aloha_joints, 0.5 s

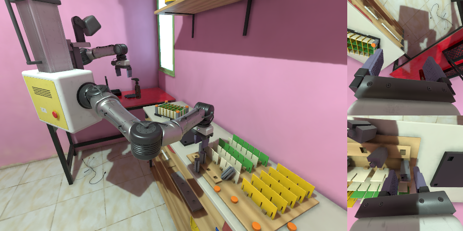R joints 109 116 -108 104 82 -91 13, 229 -674 92, 0 1 -100, 40 91 0, 38. L joints 113 19 -87 99 113 -97 82, 448 12 336, 0 0 -100, 0 100 0, 94. Torso joints 218. Base. Camera -442 -883 557, 80 44 -41, 48 -88 -1
[1.965, 0.332, -1.511, 1.728, 1.971, -1.692, 1.432, 1.00, 1.906, 2.020, -1.887, 1.814, 1.434, -1.595, 0.232, 0.41, 0.218, 0.000, 0.000, 0.000]

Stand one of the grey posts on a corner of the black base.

[1.965, 0.331, -1.511, 1.727, 1.971, -1.692, 1.432, 1.00, 1.892, 2.017, -1.943, 1.804, 1.424, -1.525, 0.232, 0.41, 0.218, 0.000, 0.000, 0.000]
